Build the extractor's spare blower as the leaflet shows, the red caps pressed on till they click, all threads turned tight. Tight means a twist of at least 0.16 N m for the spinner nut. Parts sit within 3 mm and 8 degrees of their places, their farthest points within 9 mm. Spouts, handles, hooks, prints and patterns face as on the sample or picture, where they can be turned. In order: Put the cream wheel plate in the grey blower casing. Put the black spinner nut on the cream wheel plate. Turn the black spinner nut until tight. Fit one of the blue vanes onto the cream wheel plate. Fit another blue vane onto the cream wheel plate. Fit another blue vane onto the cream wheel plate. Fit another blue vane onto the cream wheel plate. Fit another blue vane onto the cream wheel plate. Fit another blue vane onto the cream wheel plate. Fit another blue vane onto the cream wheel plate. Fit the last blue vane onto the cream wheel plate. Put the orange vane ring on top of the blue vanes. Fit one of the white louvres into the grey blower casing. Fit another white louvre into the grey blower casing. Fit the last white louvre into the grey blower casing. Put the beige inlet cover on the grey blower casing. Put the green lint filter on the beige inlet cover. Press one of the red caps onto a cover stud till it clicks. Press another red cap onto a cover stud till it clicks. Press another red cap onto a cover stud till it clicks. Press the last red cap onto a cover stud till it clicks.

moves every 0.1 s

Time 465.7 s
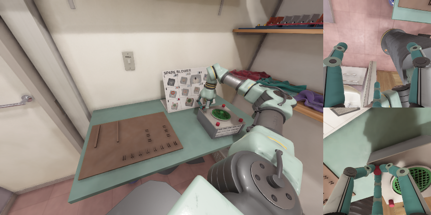C536 R572604393499600500579501439010t500487645i512508645m490508645e604555331 L401544240500600500559500581142t500582647i571459647m429459647e375516184 E458536

hold
Re500499500
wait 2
Re500501500
Re500501500
Re500501500
Re500501500
Re500501500
Re500501500
Re500501500
Re500501500
Re500501500
Re500501500
Re500500500
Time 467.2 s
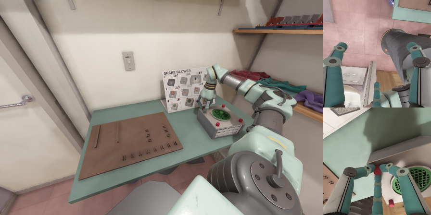C536 R572605393499600500579501439010t500487645i512508645m490508645e604556331 L401545240500600500559500581142t500582647i571459647m429459647e374517184 E458536

Re500500500
Re501477498 Le501500500
hold
Re499470498
hold
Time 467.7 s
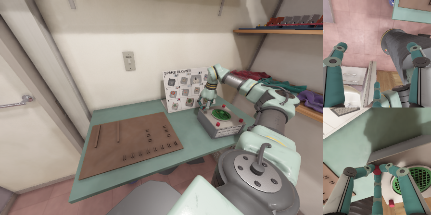C536 R573605393498600501578502438010t500486645i512507644m491507644e605554331 L401545240500600500559500581142t500582647i571459647m429459647e375516184 E458536

Rt500518490i478487485m521486485e495461501
R498506500t500509496i489494494m510494494
R497501501t500501500i500501501m500501501
R495499502t500501500i501503501m499502501
R493498503t500499500i502503500m498503500
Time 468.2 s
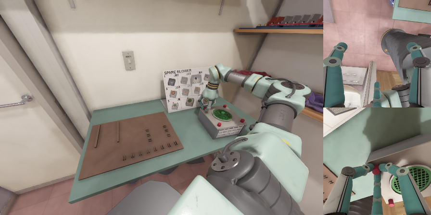C536 R574604392499600500578501437013t500483645i513507645m489508645e606546328 L402544240500600500559500581142t500582647i571459647m429459647e375516184 E458536

R493487502t500498500i503504500m497503500
R495471501t500489500i510506500m489506500
R497452495t500481501i520511500m479510500
R497441487501500500500t500475501i524513501m473513500
R494441474t500472501i525514501m473514501
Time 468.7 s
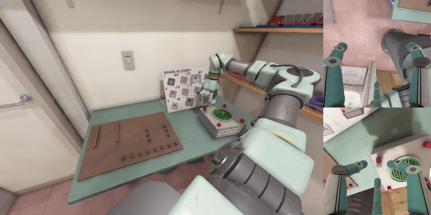C536 R571591391500600499579500439052t500466646i530518646m471518646e603535327 L401544240500600499559500581142t500582647i571459647m429459647e375516182 E458536

R491448461t500472501i524513501m475513501
R489458450t500480500i518510500e514478473
R487467443m490506500
R487474446
R489480454m498501500
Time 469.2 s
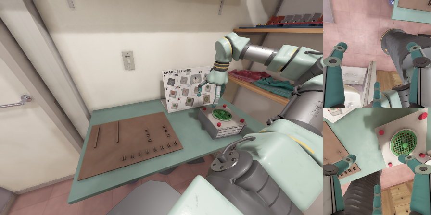C536 R566572369500600500579501439109t500438647i554531646m446531647e609524315 L401544240500600500559500581142t500582647i571459647m429459647e375516183 E458536

R493487469
R496494484
hold
hold
hold
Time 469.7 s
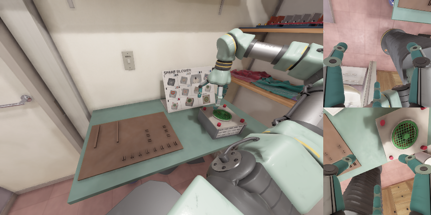C536 R564569363500600500579500439110t500437646i555531646m445531647e611522311 L401544240500600499559500581142t500582647i571459647m429459647e375516183 E458536

hold
hold
hold
hold
hold
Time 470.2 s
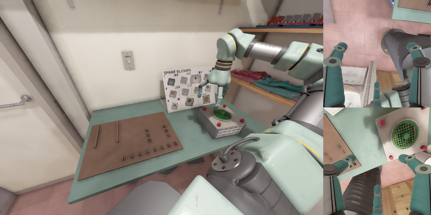C536 R564569363500600500579500439110t500437646i555531646m445531647e611522311 L401544240500600500559500581142t500582647i571459647m429459647e375516183 E458536

hold
hold
hold
hold
hold
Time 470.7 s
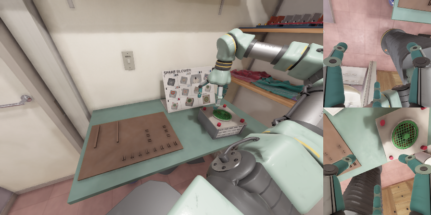C536 R564570363500600500579500439110t500437646i555531646m445531647e611522311 L401544240500600500559500581142t500582647i571459647m429459647e375516183 E458536

done
